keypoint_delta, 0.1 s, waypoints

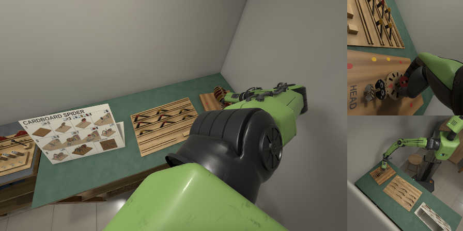R 356 719 533, 14 96 22, -84 -1 55, 19, tips 15 23 124, 15 69 125, 6 45 63, -11 43 55. Base. Head -52 58. Camera 830, 0 85 53, 100 0 0

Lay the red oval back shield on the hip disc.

R500504500489500509512500493t501511498i502488497m500500500r500500500 B500500500 E500500
